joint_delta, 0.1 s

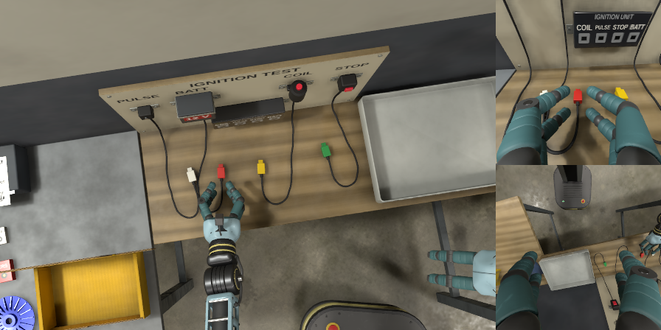R joints 113 4 -87 81 113 -98 -11, 407 64 442, 0 0 -100, 0 100 0, 112, tips 19 -66 131, 19 66 131, -19 66 131, -19 -66 131. L joints -6 47 -13 71 -112 -5 -107, 535 503 53, 91 11 -40, 12 -99 0, 22, tips 19 19 131, 19 -19 131, -19 -19 131, -19 19 131. Torso joints 860. Base. Camera 433 425 1317, 13 2 -99, 7 -100 -1

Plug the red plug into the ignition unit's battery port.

R500501500502500500501500 L515508472485501486514499t500500500i500500500m500500500r500500500 B500500500
